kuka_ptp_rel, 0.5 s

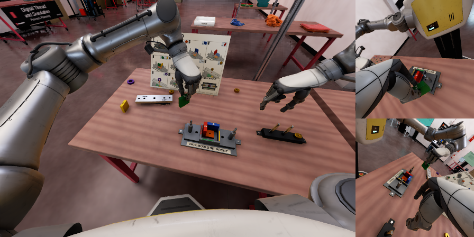R joints 63 117 -57 129 141 -58 -53, 407 -399 152, 0 0 -100, 30 95 0, 37, tips 13 14 134, 16 87 135, 7 47 80, -11 43 71. L joints 88 30 -55 96 125 -87 -57, 500 -79 162, 1 0 -100, 82 57 0, 2, tips 16 -37 135, 17 -62 136, 7 -48 70, -11 -46 61. Torso joints 633. Base. Camera 132 -11 467, 64 -7 -77, -10 -99 0

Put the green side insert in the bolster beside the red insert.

R: PTP_REL {A1 0.11, A2 -0.02, A3 0.15, A4 -0.02, A5 0.02, A6 -0.17, A7 0.20}
R: GRIP(37.1)
L: PTP_REL {A1 3.85, A2 -11.54, A3 0.00, A4 -2.21, A5 4.12, A6 -9.89, A7 -13.83}
L: GRIP(0.0)
SET_torso({t1 -1.3})
